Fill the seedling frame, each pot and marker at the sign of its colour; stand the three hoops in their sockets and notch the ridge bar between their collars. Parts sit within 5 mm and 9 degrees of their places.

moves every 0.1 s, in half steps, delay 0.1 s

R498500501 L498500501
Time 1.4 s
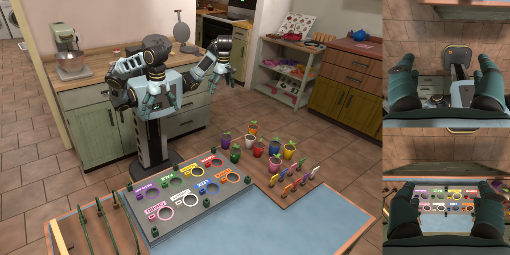C535 R469621451500600500582500557112t519434631i519566631m481566631r481434631e419604495 L538630524500600500418500443111t519566631i519434631m481434631r481566631e539601596

R498496501 L498496501
R498488501e503492498 L498488501e500490497
R498478504e502478499 L498476501e500478497
R498464504e499464498 L500464503e502464499
R497452502e503454500 L498450504e500454497
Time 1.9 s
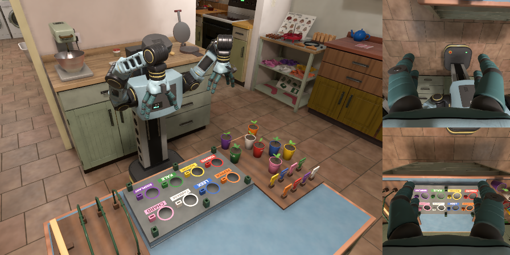C535 R470620451500600500582500557112t519434631i519566631m481566631r481434631e419603495 L539628524500600500418500443111t519566631i519434631m481434631r481566631e539600596

R498438501e512450499 L498438504e498446497
R498430501e520444508 L498430501e496440495
R498430501e519440509 L498430501e498440494
R500434503e512440506 L498434501e499440496
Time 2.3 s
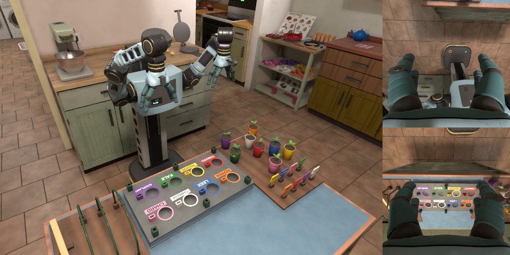C535 R469610451500600500582500557112t519434631i519566631m481566631r481434631e421592496 L539618524500600500418500443111t519566631i519434631m481434631r481566631e539589596

R498438504e506442501 L498438501e500440497
R497440502e504442499 L498440501e500442497
R497440502e506442501 L498440501e500442497
R498442501e502444496 L498442501e500442497
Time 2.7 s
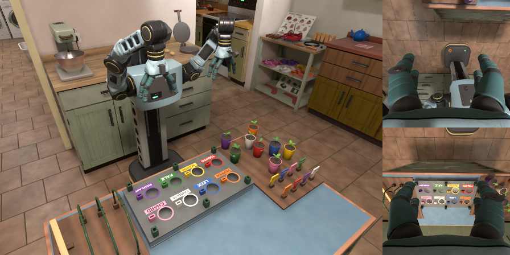C535 R470601451500600500582500557112t519434631i519566631m481566631r481434631e421585496 L539610524500600500418500443111t519566631i519434631m481434631r481566631e539582596

R500442503e502444496 L498442501e500440497
R498442501e502444496 L498440501e500440497
R497440502e504442499 L498440501e500440497
R497438502e506442501 L497438502e500442497
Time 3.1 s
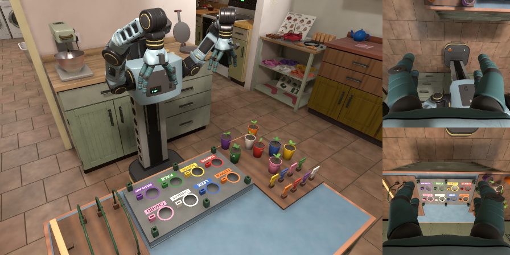C535 R470592451500600500582500557112t519434631i519566631m481566631r481434631e421576496 L539601524500600500418500443111t519566631i519434631m481434631r481566631e539573596

R497440502e504442499 L497440502e500442497
R500442503e503444498 L498442504e500442497
R498442501e503444498 L500442503e500442497
R498442501e503444498 L498440501e500442497
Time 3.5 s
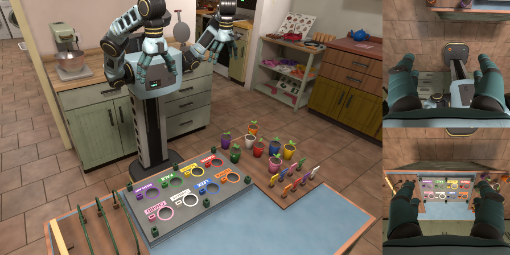C535 R469583451500600500582500557112t519434631i519566631m481566631r481434631e421567496 L538591524500600500418500443111t519566631i519434631m481434631r481566631e539564596

R497440502e503444498 L498440501e500442497
R498442504e499444496 L498442501e500442497
R498444504e497446492 L498444501e500442497
R497450502e492448489 L498448501e503442500
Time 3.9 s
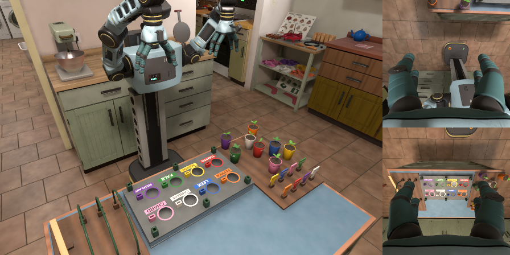C535 R470574451500600500582500557112t519434631i519566631m481566631r481434631e421557496 L539582524500600500418500443111t519566631i519434631m481434631r481566631e539555596

R497458502e487450489 L498458501e504448502
R497470502e490462493 L497470502e503462500
hold
hold
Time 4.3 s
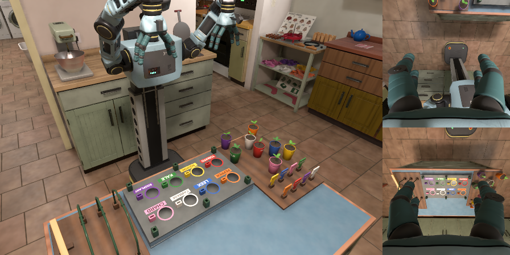C535 R470567451500600500582500557112t519434631i519566631m481566631r481434631e419549495 L539575524500600500418500443111t519566631i519434631m481434631r481566631e539546596

L500496503
hold
hold
hold
B501500502
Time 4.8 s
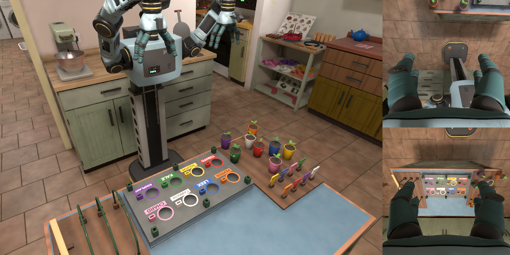C535 R470566451500600500582500557112t519434631i519566631m481566631r481434631e419548495 L539574524500600500418500443111t519566631i519434631m481434631r481566631e539545596

B507503510
B516507524
B526513540
B535517555
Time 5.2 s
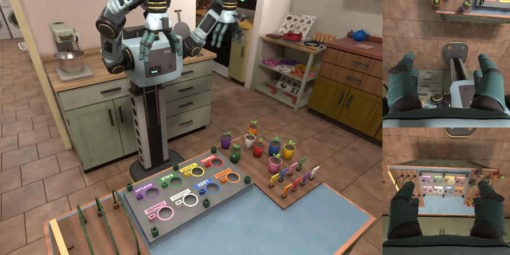C535 R481566450501600500579499562112t519434631i519566631m481566631r481434631e430548490 L545574527501600500421500438111t519566631i519434631m481434631r481566631e544545599

R513500501 B542521566
B546523573
B548525576
B548525576
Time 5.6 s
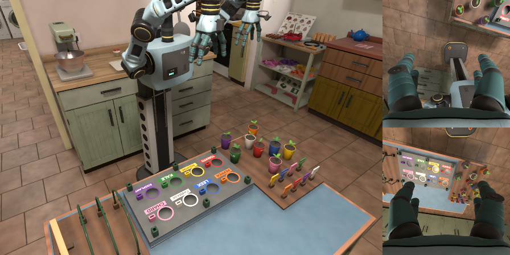C535 R527566451500600500565500576112t519434631i519566631m481566631r481434631e467548481 L575575539500600500435500424111t519566631i519434631m481434631r481566631e557545610

B546524572
B541521565
B534517554
B525512540
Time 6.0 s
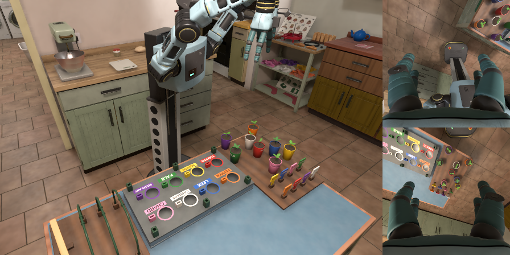C535 R564566460500600500551500586112t519434631i519566631m481566631r481434631e495548479 L596575556500600500449500414111t519566631i519434631m481434631r481566631e565545620

B516507525
hold
hold
hold
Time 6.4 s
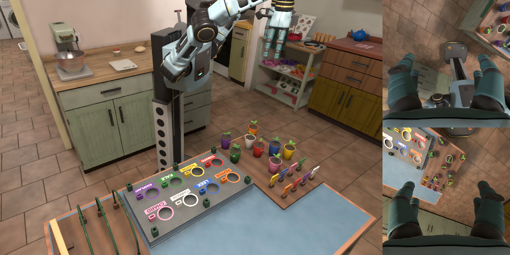C535 R577565465500600500546500589112t519434631i519566631m481566631r481434631e510548479 L603574562500600500454500411111t519566631i519434631m481434631r481566631e568545626

hold
hold
hold
hold
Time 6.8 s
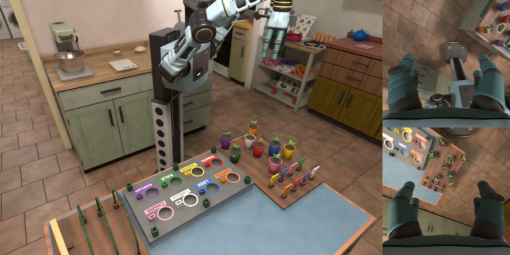C535 R576566464500600500546500589112t519434631i519566631m481566631r481434631e510548479 L602574562500600500454500411111t519566631i519434631m481434631r481566631e569545626

hold
hold
hold
hold
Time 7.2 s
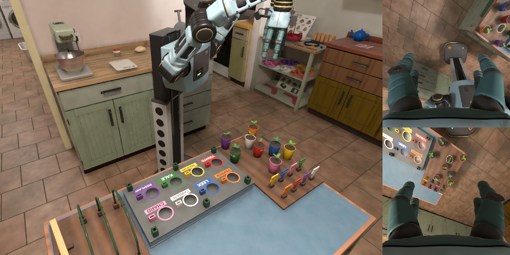C535 R576566464500600500546500589112t519434631i519566631m481566631r481434631e510548479 L602574562500600500454500411111t519566631i519434631m481434631r481566631e569545626

hold
R489526495500496500500t500508500i500492500m500492500r500508500e476500473
R477554489500492500500t500512500i500488500m500488500r500512500e450502447
R464590481500488500500t500511500i500489500m500489500r500511500e427514417
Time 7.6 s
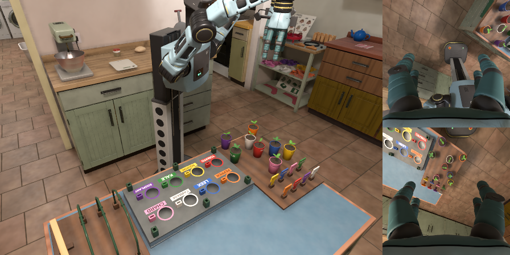C535 R575569464500600500545500590102t519441632i519560632m481560632r481440632e507548476 L602574562500600500454500411111t519566631i519434631m481434631r481566631e569545626

R455614476500482500500t500511499i500489499m500489499r500511499
R453630472502478499500t500511500i500489500m500489500r500511500e421540404
R451636474502476499500t500511500i500489500m500489500r500511500e427552409
R452640475502474499500t500503500i500496500m500496500r500504500e435562416
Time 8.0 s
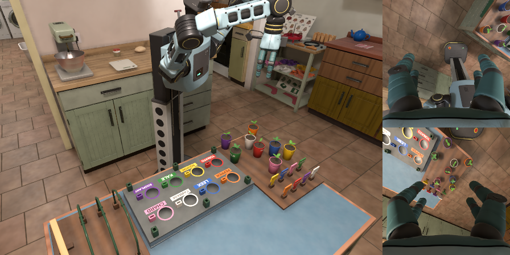C535 R569588459500600500535500594076t519455631i519547631m481547631r481453631e495553462 L602574562500600500454500411111t519566631i519434631m481434631r481566631e569545626

R451640476500472500500t500510500i500484500m500484500r500516500e443574421
R452640475500472500500t500503500i500496500m500496500r500504500e448576429
R452640475500472500500t500508499i500488499m500488499r500512499e453582435
R454640474500472500500t500499500i500502500m500502500r500498500e456584443
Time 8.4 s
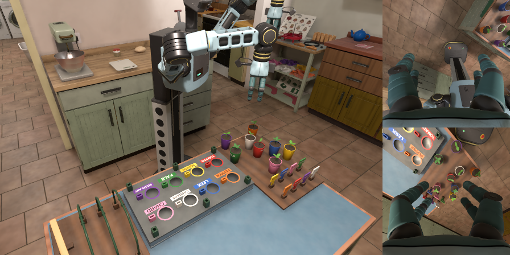C535 R562610455500600500521500598060t519461631i519538631m481538631r481462631e485564450 L602574562500600500454500411111t519566631i519434631m481434631r481566631e569545626

R455642476500472500500t500498500i500503500m500503500r500497500e459588450
R458644479500472500500i500505500r500495500e462586458
R462644481500474500500e467586465
R466644483500476500500e475582472
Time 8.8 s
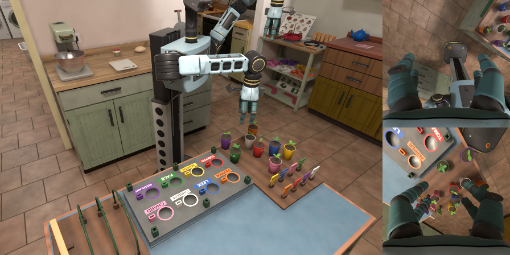C535 R555633451500600500506500600064t519460631i519540631m481540631r481460631e479578443 L602574561500600500454500411111t519566631i519434631m481434631r481566631e569546626

R469642485500478500500e480570480
R477628489500482500500e489558485
R484606495500488500500e497550490
R492570499
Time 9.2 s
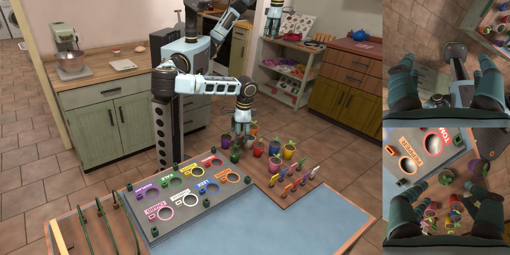C535 R552654449500600500495500600065t519460631i519541631m481540631r481459631e476588440 L602574561500600500454500411111t519566631i519434631m481434631r481566631e569545626

hold
hold
R497502502
hold
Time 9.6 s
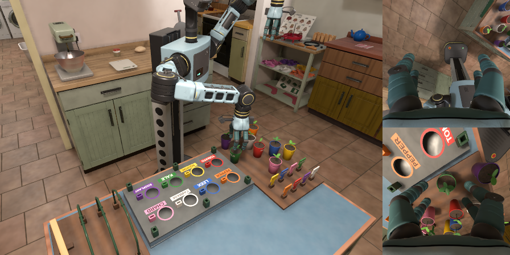C535 R551658449500600500494500600065t519460631i519541631m481540631r481459631e476591439 L602574561500600500454500411111t519566631i519434631m481434631r481566631e569545626

hold
R498520501500498500500t500505500i500495500m500496500r500505500
R501542502
R501562502t500505500m500496500
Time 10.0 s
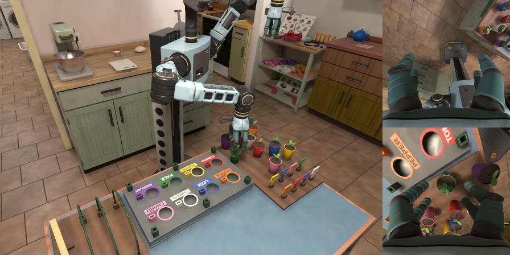C535 R551660449500600500494500600061t519462631i519539631m481539631r481461631e476591439 L602574562500600500454500411111t519566631i519434631m481434631r481566631e569545626

R500568503t500505500i500495500m500495500r500505500
R498562504t500505500i500495500m500495500r500505500
R497550502t500505500i500495500m500495500r500505500
R498530501499500498500t500505500i500495500m500495500r500505500
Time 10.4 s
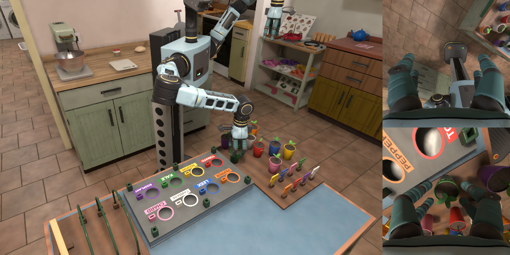C535 R551671449500600500493499600048t519469631i519533631m481533631r481467631e479594439 L602574561500600500454500411111t519566631i519434631m481434631r481566631e569545626

R498514501t500505500i500495500m500495500r500505500
Rt500505500i500495500m500494500r500505500
Rt500505500i500495500m500494500r500505500
Rt500505500i500495500m500494500r500505500
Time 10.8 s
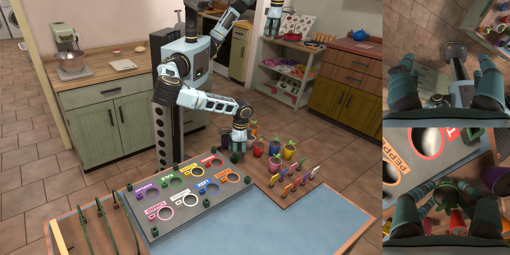C535 R551673449500600500493500600038t519474631i519528631m481528632r481472631e479594439 L602574561500600500454500411111t519566631i519434631m481434631r481566631e569545626

Rt500505500i500494500m500494500r500506500
Rt500501500i500494500m500499500r500506500
Rt500502499i500498499m500497499r500502499
Rt500505498i500493498m500491497r500506498
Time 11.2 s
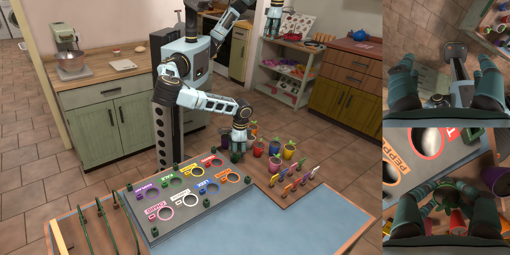C535 R551673449500600500494500600033t519476631i519525632m481526632r481476632e479594439 L602574561500600500454500411111t519566631i519434631m481434631r481566631e569545626

R498498504t500509497i500488496m500486496r500511496
Rt500510498i500486496m500484496r500514496
Rt500509498m500485496
hold
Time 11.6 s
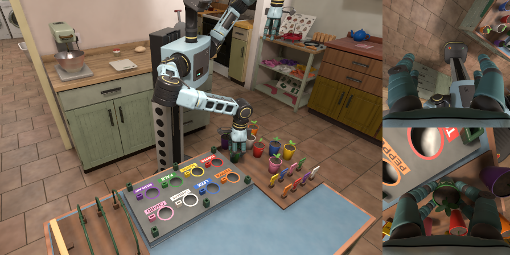C535 R551673449500600500494500600030t519478631i519524631m481524631r481477631e479594439 L602574561500600500454500411111t519566631i519434631m481434631r481566631e569545626

hold
R493470497
R483442493
R455422476
R422420457
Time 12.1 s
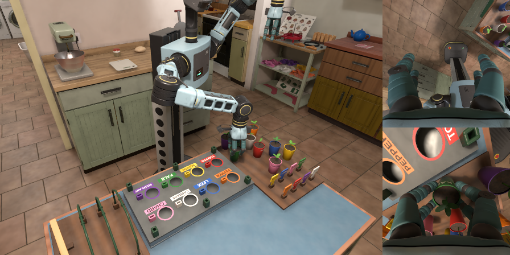C535 R550668448500600500494500600030t519478631i519524631m481524631r481477631e477594439 L602574561500600500454500411111t519566631i519434631m481434631r481566631e569545626

R395434440
R377450429
R367466426
R363474424e382564545
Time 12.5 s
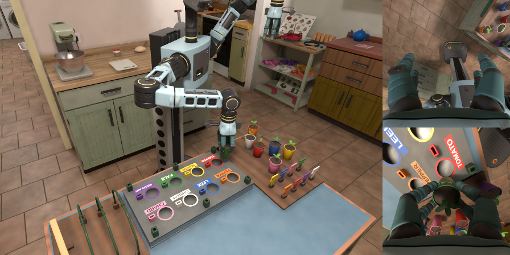C535 R535658439501600500493500600030t519478631i519524631m481524631r481477631e460597441 L602574561500600500454500411111t519566631i519434631m481434631r481566631e569545626

R363480424e394570552
R363482424e411568554
R363488424e422562556
R363496424e434550555
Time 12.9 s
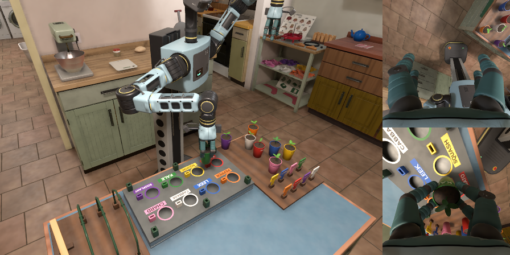C535 R514655427501600500494500600030t519478631i519524631m481524631r481477631e442608448 L602574561500600500454500411111t519566631i519434631m481434631r481566631e569545625

R365510425e440532553
R370524429
R395544443
R424554459
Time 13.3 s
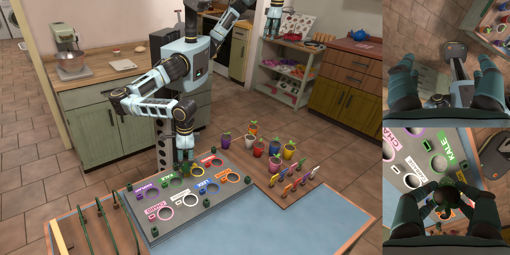C535 R491658414501600501494499600030t519478631i519524631m481524631r481477631e430615459 L602574561500600500454500411111t519566631i519434631m481434631r481566631e569546625

R456546477
hold
hold
hold
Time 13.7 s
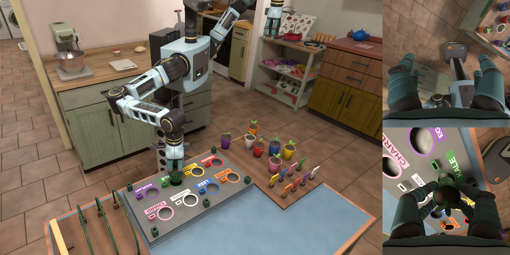C535 R486663411500600500493500600030t519478631i519524631m481524631r481477631e428616461 L602574561500600500454500411111t519566631i519434631m481434631r481566631e569546625

hold
hold
R500514503
R500530503
R500544503
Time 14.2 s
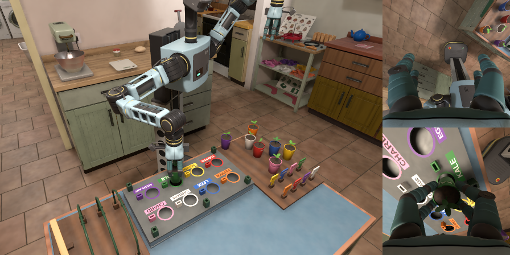C535 R486665411500600500494500600030t519478631i519524631m481524631r481477631e428615461 L602574561500600500454500411111t519566631i519434631m481434631r481566631e569546625

R500548503e501508502
R498542501
R498532501
R498520504
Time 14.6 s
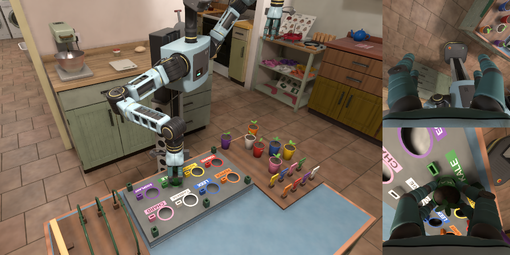C535 R486673410500600500494500600030t519478631i519524631m481524631r481477631e428616461 L602574561500600500454500411111t519566631i519434631m481434631r481566631e569545625

hold
hold
hold
hold
R498498501t500506498i501490497m501489497r501510497
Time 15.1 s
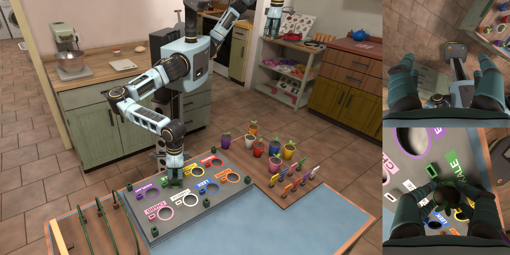C535 R486674411500600500494500600030t519478631i519524631m481524631r481477631e428616461 L602574561500600500454500411111t519566631i519434631m481434631r481566631e569545625

R498496501t500502499i500497499m500496499r500503499
Rt500499500i500501500m500501500r500499500
R500494503t500497500i500503500m500503500r500497500
R500490503t500495500i500505500m500505500r500495500
R500482503t500482500i500517500m500517500r500483500
R500464503
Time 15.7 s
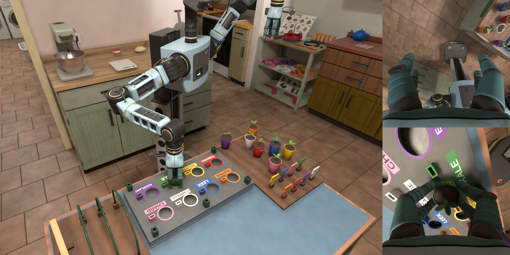C535 R486673411500600500494500600044t519470631i519530631m481530631r481470631e428616461 L602574561500600500454500411111t519566631i519434631m481434631r481566631e569545625

R505442506t500489500i500511500m500511500r500489500
R517414520500498500500e504498495
R534398540500496500500i500501500e508484487
R558404567500492500500e513476481
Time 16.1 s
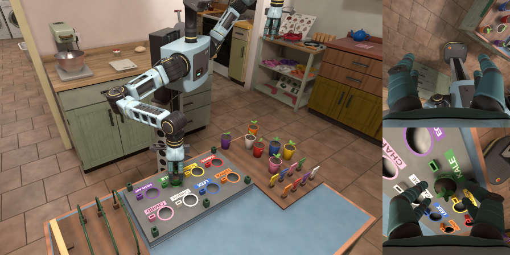C535 R487664412500600500493500600065t519459631i519541631m481541632r481460631e428616461 L602574561500600500454500411111t519566631i519434631m481434631r481566631e569545625

R577422590501488502500e518472474
R593448605501486502500e528476467
R600468615501486502500e536476461
R603484618500486500500e547472456
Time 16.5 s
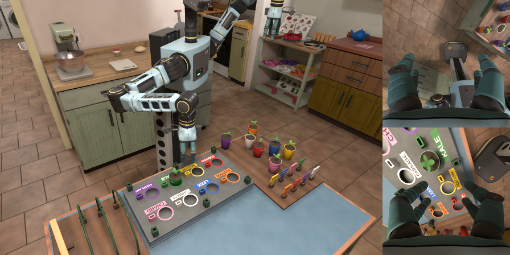C535 R499652425500600499487501599065t519459631i519541631m481541631r481460631e431612458 L602574561500600500454500411111t519566631i519434631m481434631r481566631e569545625

R605494622502486499500e558466451
R605502622502484499500e570462447
R605508622503484498500
R605510622502484499500
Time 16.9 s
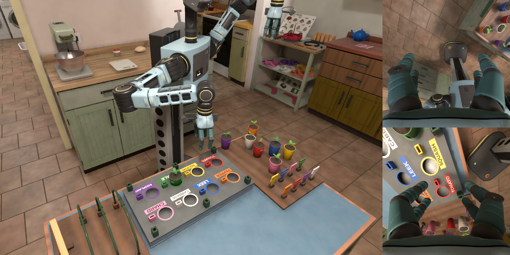C535 R515651442499600499480501598065t519459631i519541631m481541631r481460631e439607450 L602574561500600500454500411111t519566631i519434631m481434631r481566631e569546625

R603514623502486499500
R603516623502486499500
R601522619503488498500
R588528604503490498500e630454478
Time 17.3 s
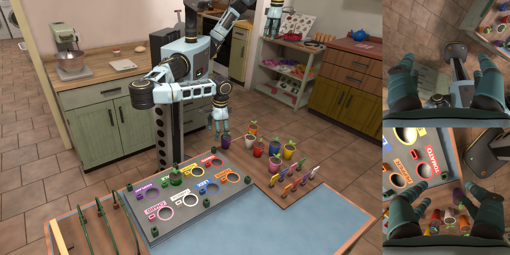C535 R532653460499600498472501596065t519459631i519541631m481541631r481460631e456599442 L602574561500600500454500411111t519566631i519434631m481434631r481566631e569545625

R571534584
R545528556
R522516531502498499500
R508506514
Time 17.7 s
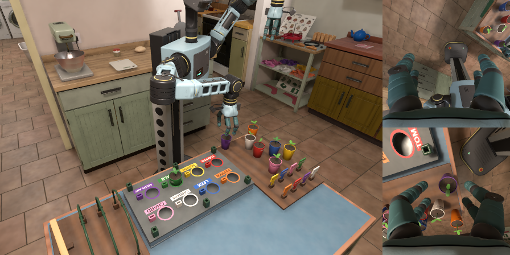C535 R543658473499600499469501595065t519459631i519541631m481541631r481460631e475593439 L602574562500600500454500411111t519566631i519434631m481434631r481566631e569545626

hold
hold
hold
R500522500t499505500i500495500m500496500r500505500
